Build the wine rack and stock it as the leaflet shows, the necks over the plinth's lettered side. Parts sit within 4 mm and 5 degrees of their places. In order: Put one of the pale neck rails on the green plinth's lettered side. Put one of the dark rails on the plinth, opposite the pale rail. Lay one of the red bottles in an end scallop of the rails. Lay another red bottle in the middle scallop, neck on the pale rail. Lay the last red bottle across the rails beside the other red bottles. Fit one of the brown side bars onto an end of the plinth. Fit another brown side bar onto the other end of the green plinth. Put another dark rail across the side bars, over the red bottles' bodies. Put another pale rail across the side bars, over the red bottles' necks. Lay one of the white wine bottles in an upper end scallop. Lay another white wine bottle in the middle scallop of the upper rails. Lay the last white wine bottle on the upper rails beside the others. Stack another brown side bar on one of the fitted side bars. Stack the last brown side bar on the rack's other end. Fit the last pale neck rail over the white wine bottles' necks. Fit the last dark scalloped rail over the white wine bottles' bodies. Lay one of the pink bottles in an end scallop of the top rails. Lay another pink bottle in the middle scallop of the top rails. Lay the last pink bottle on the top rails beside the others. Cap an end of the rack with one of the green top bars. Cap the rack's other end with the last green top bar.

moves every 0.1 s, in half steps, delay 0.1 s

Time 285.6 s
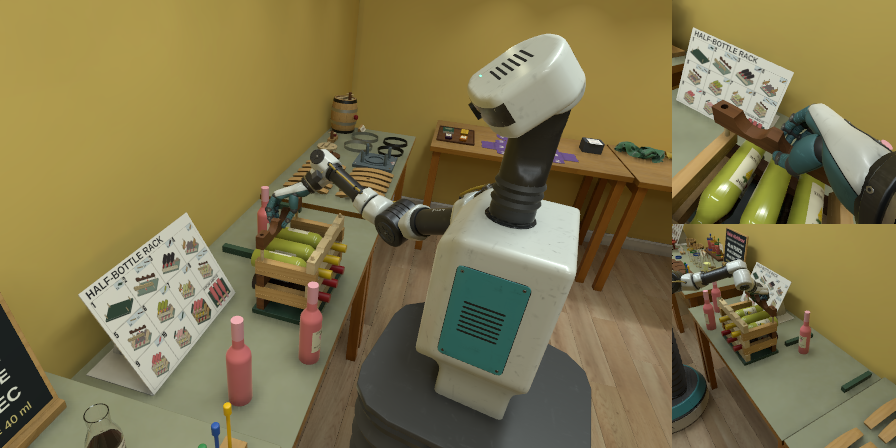C529 R471663537480592466403485517019t515531624i521566625m504563625r488561621l473563609e552630487

R502510495
R502522495
R502528495
R502530495
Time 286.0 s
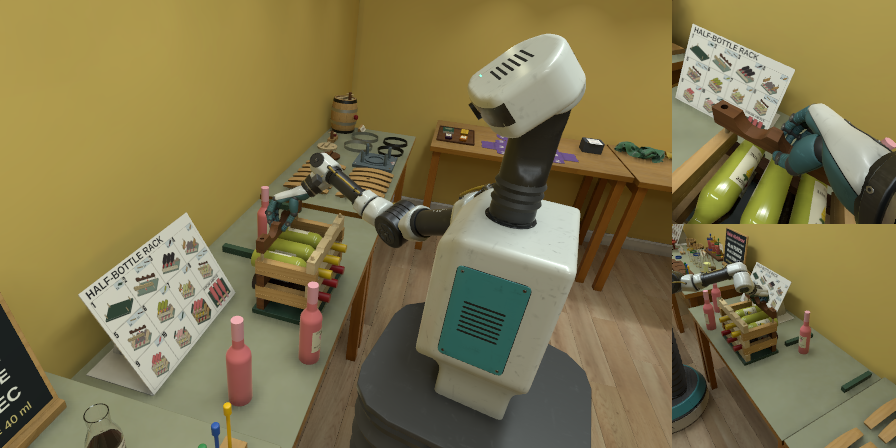C529 R472667537480592466403485517019t515531624i521566625m504563625r488561621l473563609e552631487

R501526497
R501520497
R501512497
R502506495
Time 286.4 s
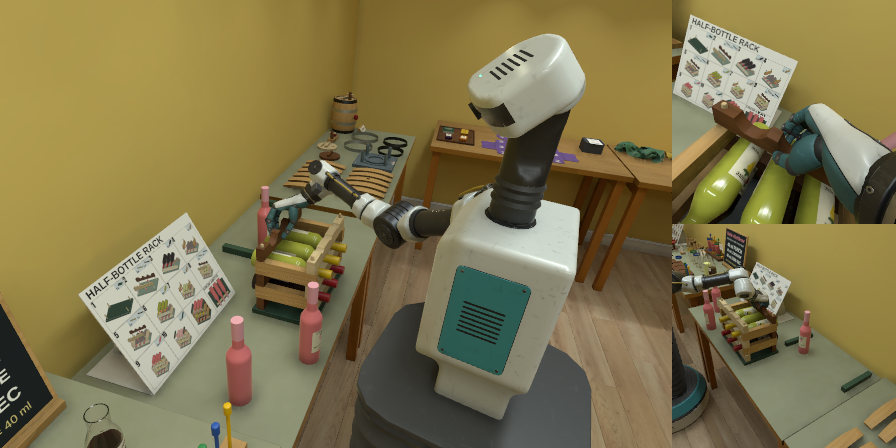C529 R472673537480592466403485517019t515531624i521566625m504563625r488561621l473563609e551631486

R502502495
hold
hold
Rt501513497i500494499m500496499r500498499
Rt501500500i500500501m500499500r500499500
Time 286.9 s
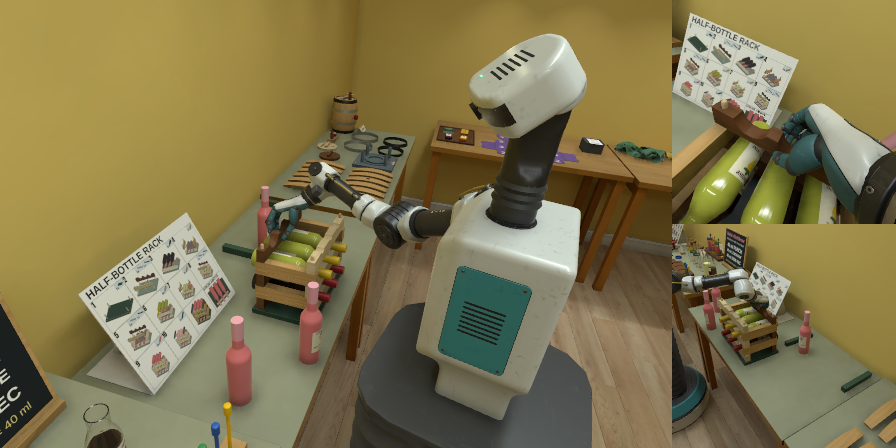C529 R472674537480592466403485517019t515530624i521566625m504563625r488561621l473563609e551631486

Rt500498500i500502500m500502500r500502500l500502500
Rt500496500i500504500m500504500r500505500l500505500
Rt499493500i500507500m500507500r500508500l500510500
Rm500506500r500509500
Rt500497500i500501500r500506500
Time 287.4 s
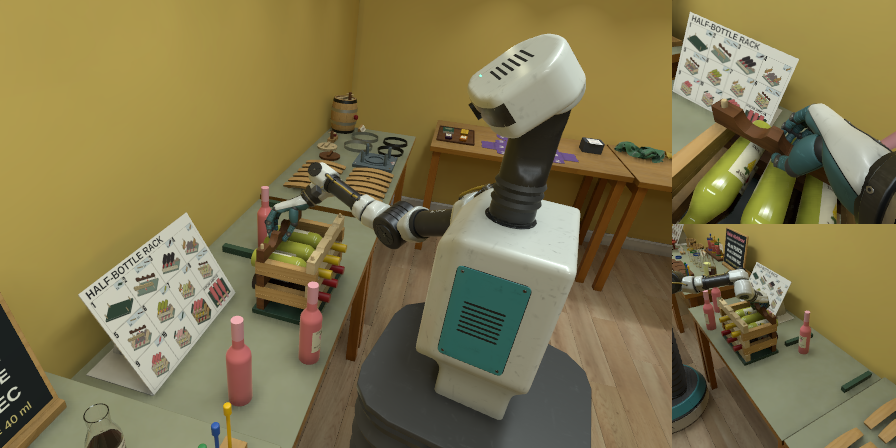C529 R472675537480592466403485517025t516527624i521569625m504566625r488564621l473566609e551631486

Ri500498500
R501480497l500501500
R500454496
R502434495
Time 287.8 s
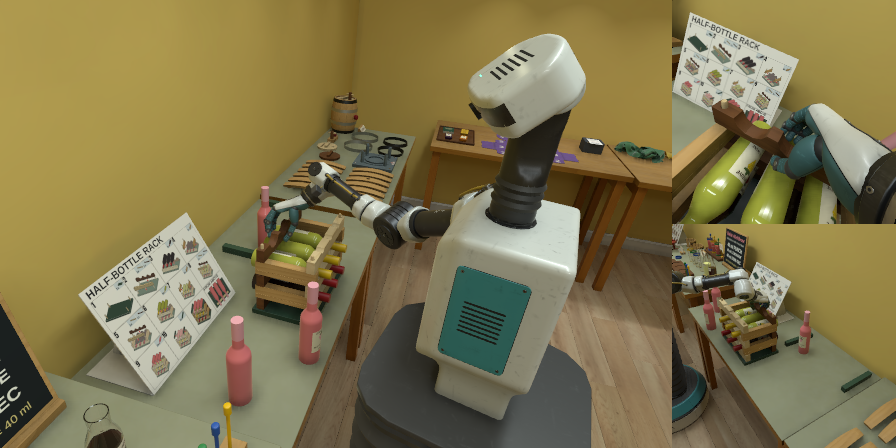C529 R472673537480592466403485517033t515523624i521571625m504571625r488571621l473573609e551631486

R502434495498502501500
R506446487491508505500
R511464472483516511500
R516480453475520514500t500488500i500512500m500512500r500512500l500512500
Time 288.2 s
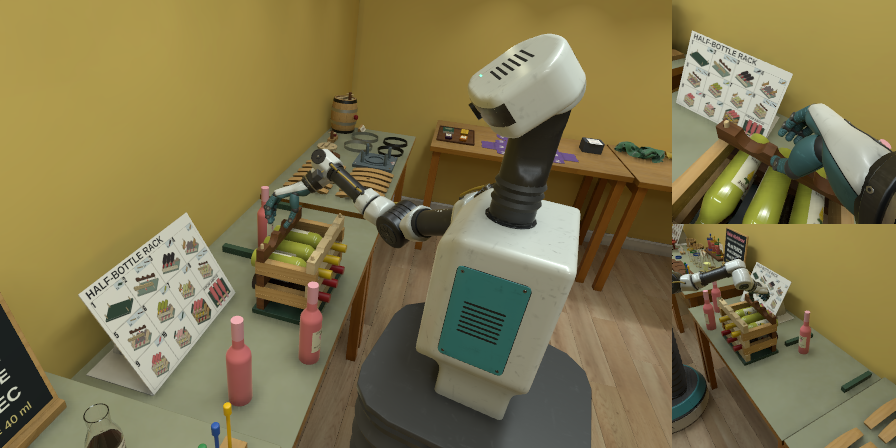C529 R472661536478591464403484520033t515523624i521571625m504571625r488571621l473573609e554632487

R519486439472520515500t500478500i500522500m500517501r500519501l500521498
R521486432471518513500m500517500
R520486430473516513500m500512500r500512500l500510498
R515488445480512510500
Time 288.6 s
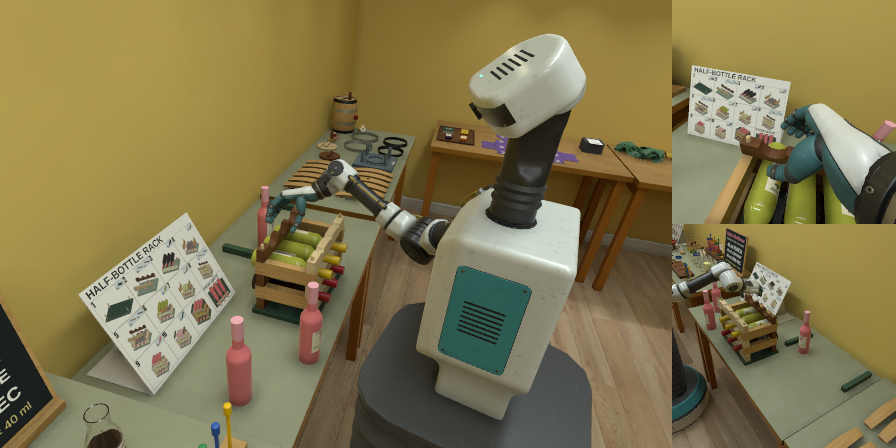C529 R475658525463580453409480537068t515505625i521589626m504586626r488588622l473592608e571642485

R506494472r500503499
hold
hold
hold
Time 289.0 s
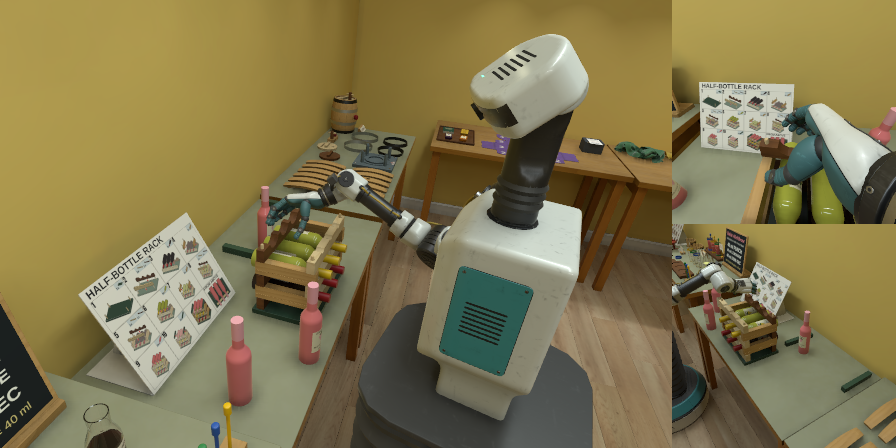C529 R477656518457574448412480544077t515501624i521592625m504593626r488593622l472595607e580645484

hold
B499500500
B493498500
B481496500
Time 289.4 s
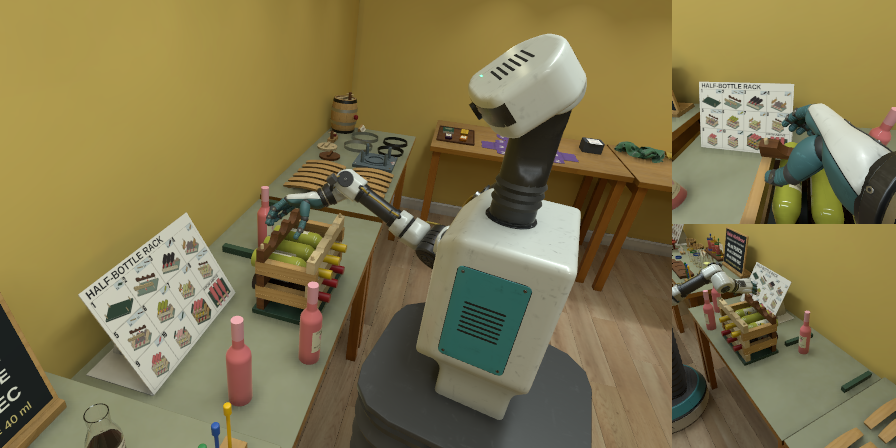C529 R477657518458574448412480544077t515501624i521592625m504593626r488593621l472595607e580645484

B468493500
B456491500
B449489500
B446488500
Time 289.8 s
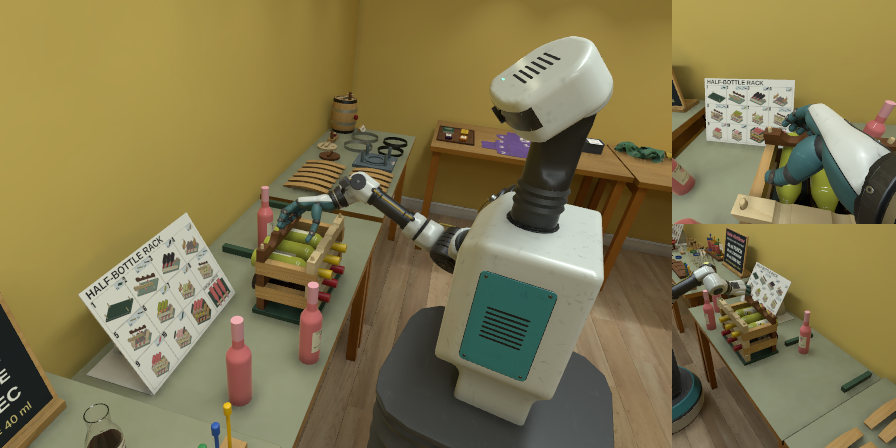C529 R488657515458574448412481543077t515501624i521592625m504593626r488593621l472595607e593645481

B448488500
R491500499 B453490501
B462492501
R491500499499500498500 B472494500
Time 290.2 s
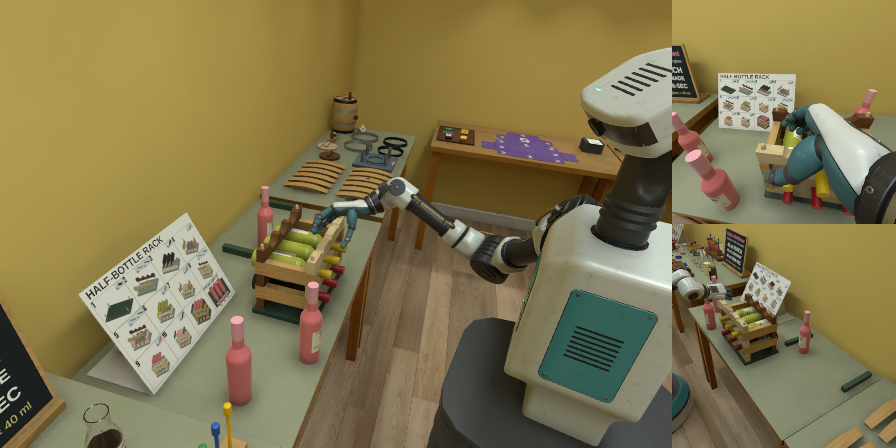C529 R512656508457574448412480543077t515501624i521592625m504593626r488593621l472595607e613645474

B487497499
R492502501
hold
hold
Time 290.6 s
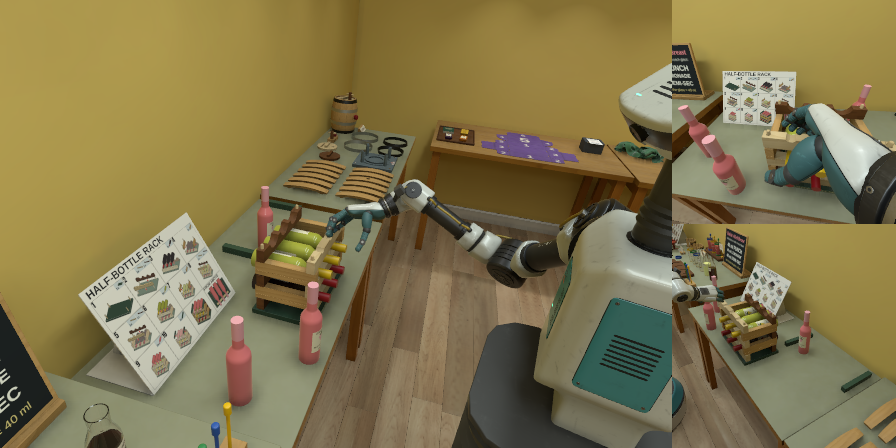C529 R519656506457574448412480544077t515501624i521592625m504593626r488593621l472595607e620645472

hold
hold
hold
hold
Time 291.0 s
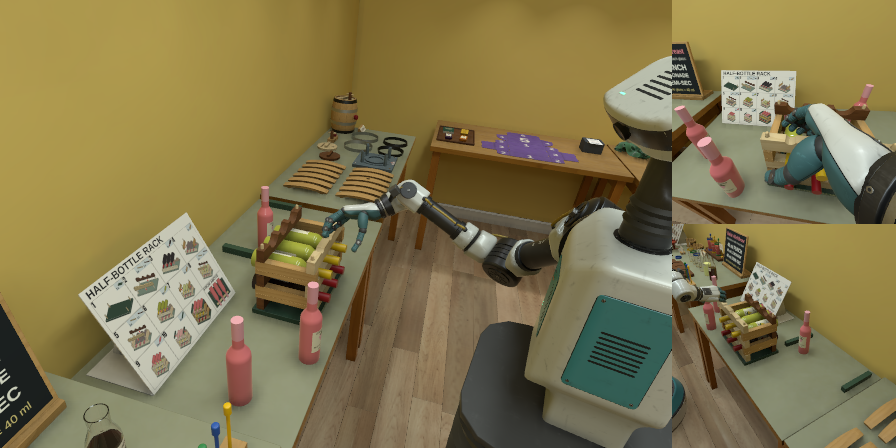C529 R517657506458574448412481544077t515501624i521592625m504593626r488593621l472595607e621645472

hold
hold
hold
R513520472490506502500
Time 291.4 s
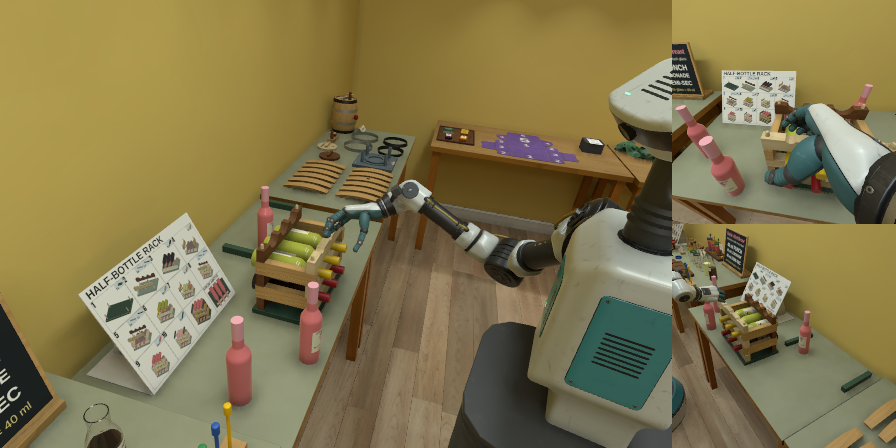C529 R518657506458574448412481544077t515501624i521592625m504593626r488593621l472595607e621645472

R524546446478514504500
R524560435474516504500
R515560439474516504500
R501564442474518506500
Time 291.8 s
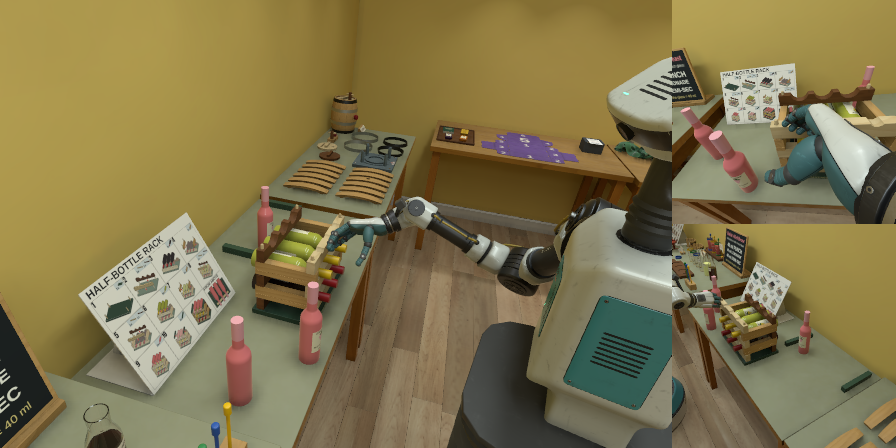C529 R520663499453568443415484551077t515501624i521592625m504593626r488593621l472595607e630650467

R493566447474518506500
R487566449474518506500
R484562453476520505500
R482554458479518506500
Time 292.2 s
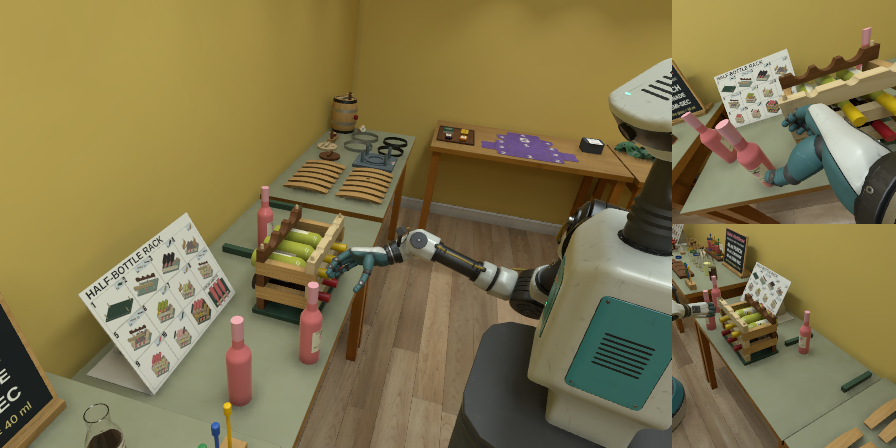C529 R520678486442553438424493565077t515501624i521592625m504593626r488593621l472595607e634659455

R479540467482516505500
R484524480488510502500
hold
hold
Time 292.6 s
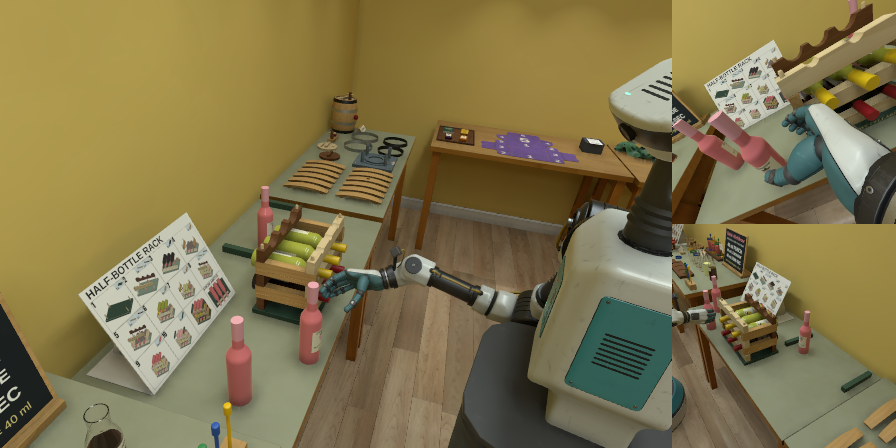C529 R516687480434542438432500573077t515501624i521592625m504593626r488593621l472595607e631665445

hold
hold
hold
hold
R497498499
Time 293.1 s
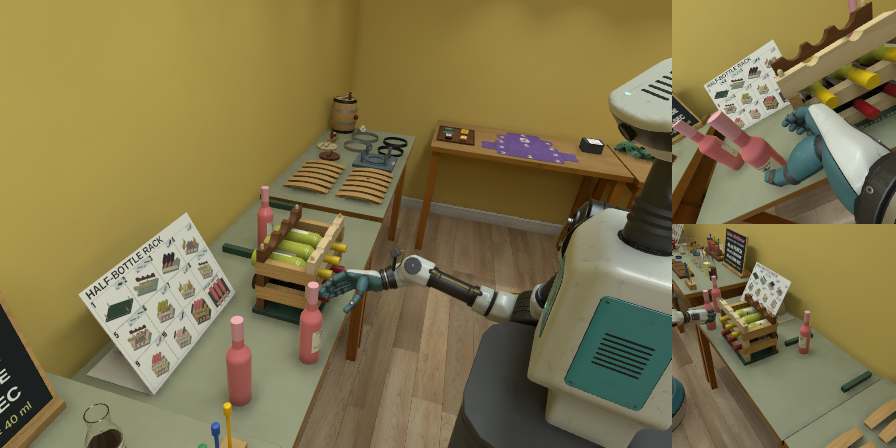C529 R516687480434542438432500573077t515501624i521592625m504593626r488593621l472595607e631665445

hold
hold
hold
R481518477
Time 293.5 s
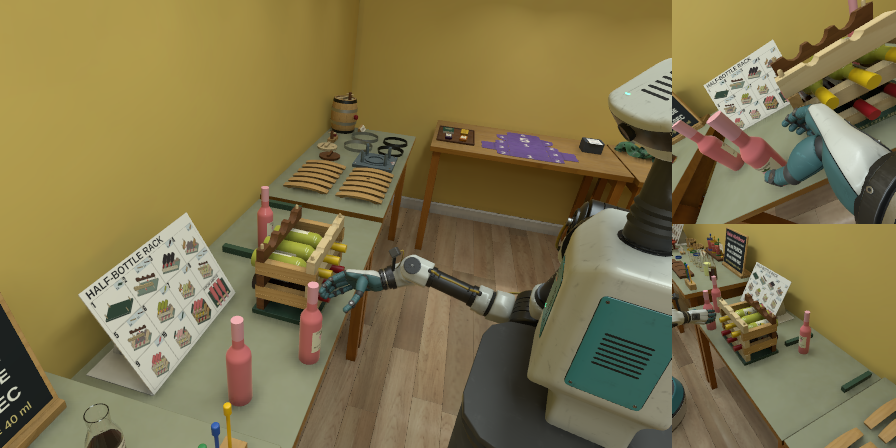C529 R515687480434542438432500573077t515501624i521592625m504593626r488593621l472595607e630665445

R460540457
R449550447
R452546452
R460538462
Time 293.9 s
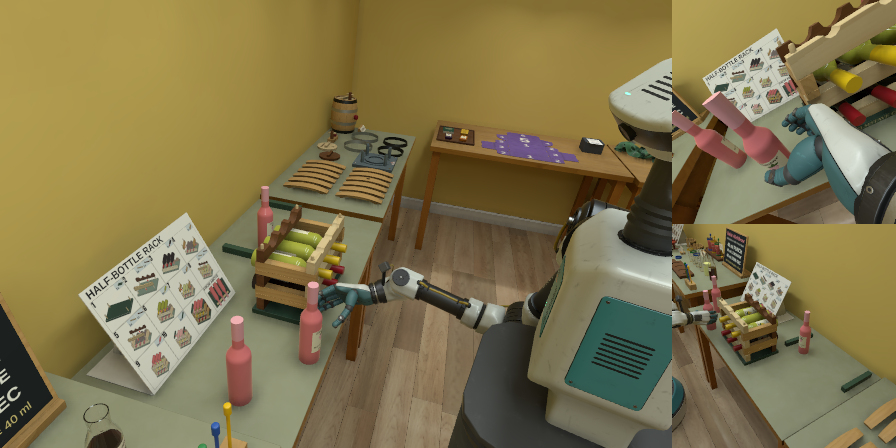C529 R508696472434542438432500573077t515501624i521592625m504593626r488593621l472595607e623667437

R470528471
R479518480
R485512484
R492504490
